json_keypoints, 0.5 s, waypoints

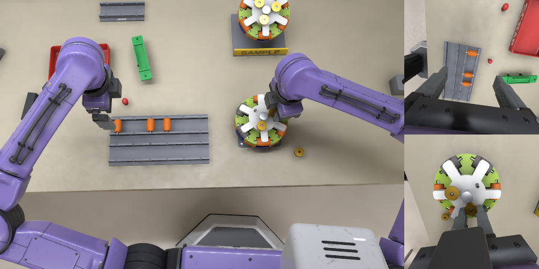R 470 -48 97, 0 0 -100, 97 25 0, 23. L 438 365 175, 0 0 -100, 100 7 0, 94. Base. Camera 142 132 963, 29 1 -96, 5 -100 0
{"right": {"points": [469.4, -48.1, 216.9, 448.6, -53.8, 96.8, 490.7, -43.0, 96.9]}, "left": {"points": [438.2, 364.6, 294.9, 495.2, 368.7, 175.0, 381.5, 360.4, 174.9]}, "base": [0.0, 0.0, 0.000]}

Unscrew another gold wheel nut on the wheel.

{"right": {"points": [476.4, -42.7, 216.8, 468.4, -61.6, 96.9, 484.7, -24.5, 96.8]}, "left": {"points": [437.8, 364.7, 294.9, 494.9, 368.8, 175.0, 381.2, 360.5, 174.8]}, "base": [0.1, 0.0, 0.000]}
